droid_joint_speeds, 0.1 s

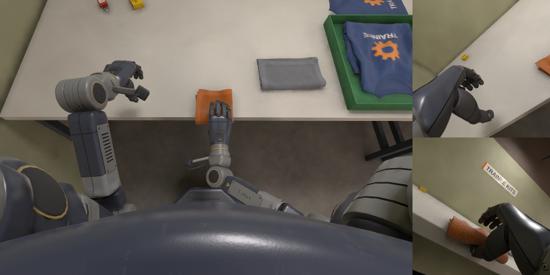R joints -43 -9 -8 69 -116 -61 128, 436 -28 29, 84 0 -54, 54 0 84, 52, tips 15 15 124, 21 81 125, 4 83 125, -13 82 122, -27 84 109. L joints 35 1 -28 121 10 -76 -10, 455 212 161, 18 -2 -98, -98 8 -18, 60, tips 15 -9 125, 21 -84 126, 4 -85 126, -12 -85 121, -28 -87 109. Torso joints 649. Base. Head 0 69. Camera 88 0 684, 36 0 -93, 0 -100 0

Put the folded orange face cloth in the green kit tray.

[0.01, -0.05, 0.01, 0.15, 0.03, 0.06, -0.10, 0.59, 0.000, -0.011, 0.001, 0.000, 0.000, 0.000, 0.000, -0.010, 0.000, 0.000, -0.012, 0.000, 0.000, -0.011, 0.001, 0.00, 0.00, 0.00, 0.00, 0.00, 0.00, 0.00, 0.37, 0.000, 0.000, 0.000, 0.000, 0.000, 0.000, 0.000, 0.000, 0.000, 0.000, 0.000, 0.000, 0.000, 0.000, 0.000, 0.000, 0.000, 0.000, 0.00, 0.00, 0.00]
